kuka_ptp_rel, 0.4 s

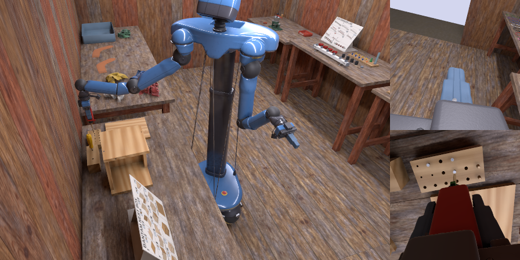R joints 58 53 49 0 -103 -10, 407 -751 220, -1 1 -100, -75 -66 0, 46. L joints 47 -4 142 2 -64 -1, 401 554 386, 67 69 -27, 72 -70 0, 0. Torso joints 695. Base. Camera 1630 504 1300, -75 -30 -60, -38 92 2

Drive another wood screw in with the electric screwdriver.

R: PTP_REL {A1 0.06, A2 -0.59, A3 -1.42, A4 0.00, A5 2.02, A6 -0.05}
R: GRIP(36.2)
L: GRIP(0.2)
